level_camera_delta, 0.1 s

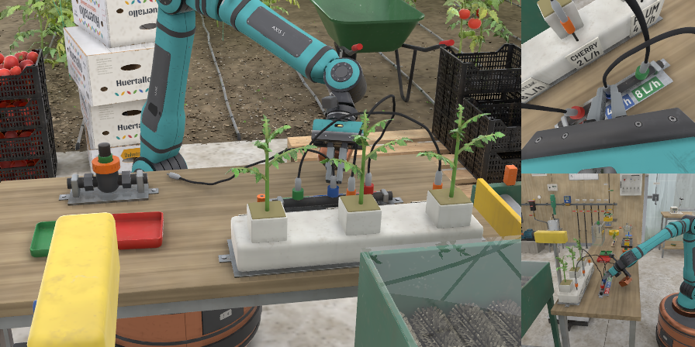R 150 642 1332, -15 71 -69, -98 1 22, 11. Camera 705, 0 43 90, 100 1 0

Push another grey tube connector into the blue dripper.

R500508498502500501489
